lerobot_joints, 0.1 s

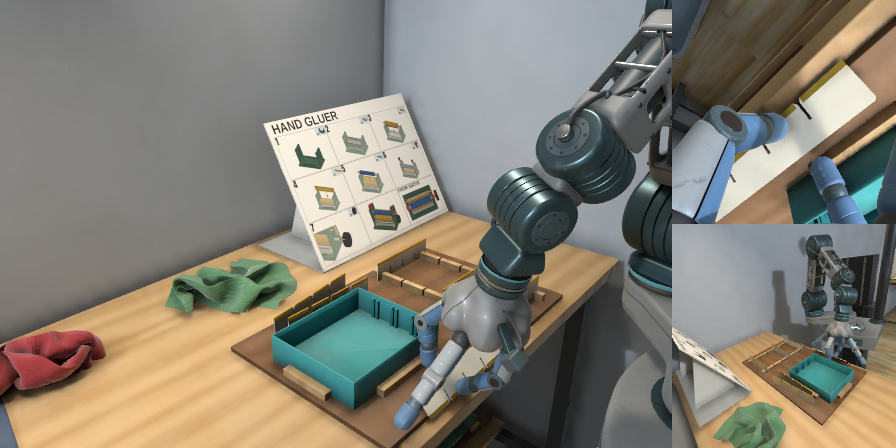R joints 61 -122 4 137 17 33 62, 352 60 26, 26 -5 -97, 95 -18 26, 36, tips 0 -9 158, 124 0 138, 0 45 157, -124 0 138. Torso joints 506. Camera 156 649 497, 50 -77 -38, -84 -54 -2
{"j1.pos": 60.7, "j2.pos": -122.0, "j3.pos": 4.0, "j4.pos": 137.2, "j5.pos": 17.1, "j6.pos": 32.8, "j7.pos": 61.9, "grip.pos": 22, "thumb_x.pos": 0.0, "thumb_y.pos": -9.3, "thumb_z.pos": 157.6, "index_x.pos": 123.7, "index_y.pos": 0.0, "index_z.pos": 138.4, "middle_x.pos": 0.0, "middle_y.pos": 45.4, "middle_z.pos": 157.5, "ring_x.pos": -123.7, "ring_y.pos": 0.0, "ring_z.pos": 138.4, "t1.pos": 506.2}

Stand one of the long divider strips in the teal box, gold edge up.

{"j1.pos": 60.7, "j2.pos": -122.4, "j3.pos": 4.4, "j4.pos": 137.5, "j5.pos": 17.0, "j6.pos": 32.2, "j7.pos": 62.5, "grip.pos": 22, "thumb_x.pos": 0.0, "thumb_y.pos": -9.7, "thumb_z.pos": 157.8, "index_x.pos": 124.2, "index_y.pos": 0.0, "index_z.pos": 138.4, "middle_x.pos": 0.0, "middle_y.pos": 45.0, "middle_z.pos": 157.4, "ring_x.pos": -124.2, "ring_y.pos": 0.0, "ring_z.pos": 138.4, "t1.pos": 506.2}
